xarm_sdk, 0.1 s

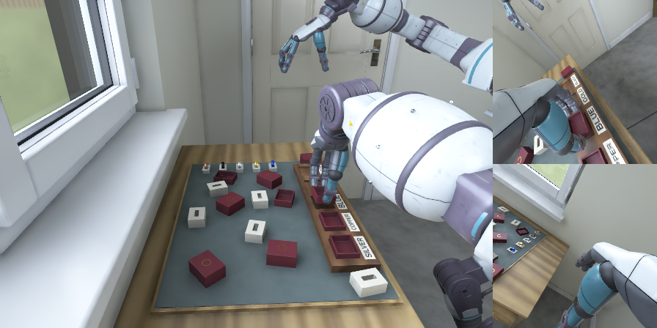R 589 -512 264, 0 0 -100, 100 0 0, 119, tips 21 -14 152, 30 130 154, 6 130 155. L 636 -21 68, 8 7 -99, 1 100 7, 51, tips 21 -23 153, 34 -94 155, 9 -94 155. Base. Camera 843 619 452, -4 -90 -44, -100 5 -1
right.set_servo_cartesian([588.9, -512.3, 264.4, 180.0, 0.0, 90.0])
right.set_gripper_position(850)
right.move_thumb(21.3, -13.6, 151.9)
right.move_index(29.9, 129.6, 153.6)
right.move_middle(5.8, 130.3, 154.5)
left.set_servo_cartesian([636.4, -21.1, 67.7, 176.0, 4.7, 178.8])
left.set_gripper_position(361)
left.move_thumb(21.5, -22.6, 153.3)
left.move_index(33.8, -93.5, 154.6)
left.move_middle(9.0, -93.6, 154.7)
base.move(0.0, 0.0, 0.0)

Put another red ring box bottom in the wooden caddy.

right.set_servo_cartesian([589.1, -512.3, 264.6, 180.0, 0.0, 90.0])
right.move_thumb(21.2, -13.5, 151.9)
right.move_index(30.0, 129.5, 153.6)
left.set_servo_cartesian([636.7, -20.0, 63.7, 175.5, 5.5, 178.8])
left.set_gripper_position(254)
left.move_thumb(22.5, -40.6, 150.3)
left.move_index(32.5, -83.9, 153.3)
left.move_middle(8.7, -84.3, 152.7)
base.move(0.2, 0.1, 0.0)
